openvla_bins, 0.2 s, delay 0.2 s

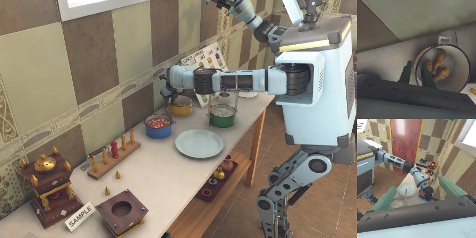R 201 -560 1496, -33 70 -64, -89 -45 -3, 110. L -51 -83 1639, -15 68 72, 86 -26 43, 24. Base. Camera 846, 0 -85 -52

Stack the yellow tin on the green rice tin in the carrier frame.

128 128 128 128 128 128 255 128 128 128 128 129 128 8 128 128 128
